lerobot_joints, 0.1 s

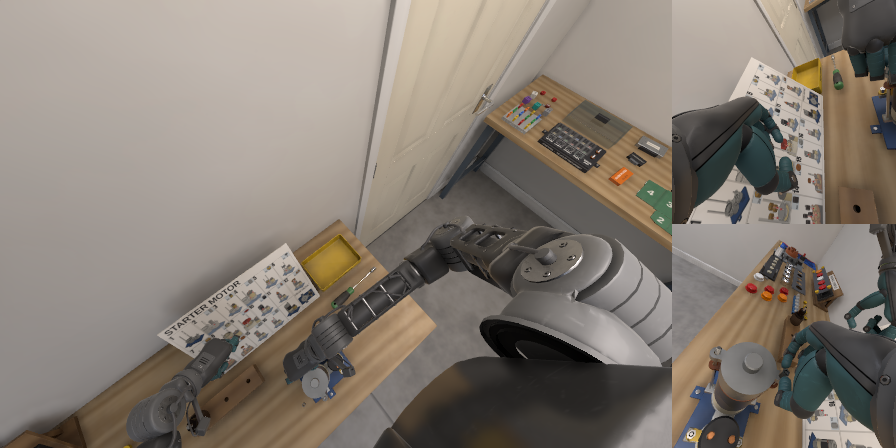R joints 17 31 -80 107 21 -43 8, 232 49 198, -7 2 -100, 34 94 0, 4, tips 15 33 106, 22 61 108, 6 44 71, -10 41 62. L joints 1 36 -29 102 -122 57 132, 401 161 232, 0 0 -100, -34 94 0, 13, tips 17 -27 106, 18 -67 108, 6 -44 74, -10 -40 66. Torso joints 744. Base. Camera 200 -46 1026, 28 -32 -90, -75 -66 0
{"right_j1.pos": 17.1, "right_j2.pos": 30.8, "right_j3.pos": -79.6, "right_j4.pos": 107.3, "right_j5.pos": 21.4, "right_j6.pos": -43.4, "right_j7.pos": 8.5, "right_grip.pos": 5, "right_thumb_x.pos": 15.4, "right_thumb_y.pos": 33.4, "right_thumb_z.pos": 105.6, "right_index_x.pos": 21.5, "right_index_y.pos": 61.5, "right_index_z.pos": 107.8, "right_middle_x.pos": 6.3, "right_middle_y.pos": 44.2, "right_middle_z.pos": 70.5, "right_ring_x.pos": -10.0, "right_ring_y.pos": 41.1, "right_ring_z.pos": 62.3, "left_j1.pos": 1.0, "left_j2.pos": 36.0, "left_j3.pos": -29.1, "left_j4.pos": 102.3, "left_j5.pos": -121.9, "left_j6.pos": 57.4, "left_j7.pos": 131.8, "left_grip.pos": 14, "left_thumb_x.pos": 17.0, "left_thumb_y.pos": -27.0, "left_thumb_z.pos": 106.0, "left_index_x.pos": 17.7, "left_index_y.pos": -66.8, "left_index_z.pos": 107.7, "left_middle_x.pos": 6.0, "left_middle_y.pos": -43.6, "left_middle_z.pos": 74.0, "left_ring_x.pos": -10.0, "left_ring_y.pos": -40.0, "left_ring_z.pos": 65.9, "t1.pos": 743.7, "forward.pos": 0.0, "left.pos": 0.0, "turn_left.pos": 0.0}

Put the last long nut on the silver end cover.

{"right_j1.pos": 17.1, "right_j2.pos": 30.8, "right_j3.pos": -79.6, "right_j4.pos": 107.3, "right_j5.pos": 21.4, "right_j6.pos": -43.4, "right_j7.pos": 8.4, "right_grip.pos": 7, "right_thumb_x.pos": 16.9, "right_thumb_y.pos": 31.4, "right_thumb_z.pos": 106.5, "right_index_x.pos": 18.3, "right_index_y.pos": 62.5, "right_index_z.pos": 107.7, "right_middle_x.pos": 6.3, "right_middle_y.pos": 43.2, "right_middle_z.pos": 73.8, "right_ring_x.pos": -10.0, "right_ring_y.pos": 40.2, "right_ring_z.pos": 65.7, "left_j1.pos": 1.0, "left_j2.pos": 36.0, "left_j3.pos": -29.1, "left_j4.pos": 102.3, "left_j5.pos": -121.9, "left_j6.pos": 57.4, "left_j7.pos": 131.8, "left_grip.pos": 13, "left_thumb_x.pos": 17.5, "left_thumb_y.pos": -28.0, "left_thumb_z.pos": 106.0, "left_index_x.pos": 17.7, "left_index_y.pos": -65.8, "left_index_z.pos": 107.6, "left_middle_x.pos": 6.0, "left_middle_y.pos": -43.7, "left_middle_z.pos": 74.2, "left_ring_x.pos": -9.9, "left_ring_y.pos": -40.0, "left_ring_z.pos": 65.1, "t1.pos": 743.6, "forward.pos": 0.0, "left.pos": -0.2, "turn_left.pos": 0.0}
